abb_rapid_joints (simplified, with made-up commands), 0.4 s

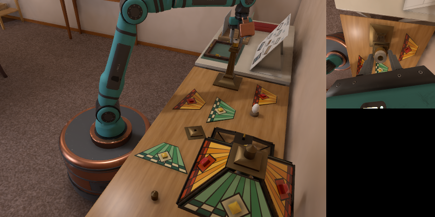R joints -55 13 79 0 88 107, 486 600 265, 0 0 -100, 79 62 0, 41. Base. Camera 1061 -620 809, -53 58 -62, 74 68 1
MoveAbsJ [-54.7,13.5,78.6,0.1,87.9,106.7], v10, fine, tool0;
g_MoveTo 41.3;
Set_base [0.0,0.0,0.0];

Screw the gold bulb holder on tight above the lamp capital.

MoveAbsJ [-54.7,13.4,78.8,0.0,87.8,46.4], v10, fine, tool0;
Set_base [0.0,0.1,0.0];
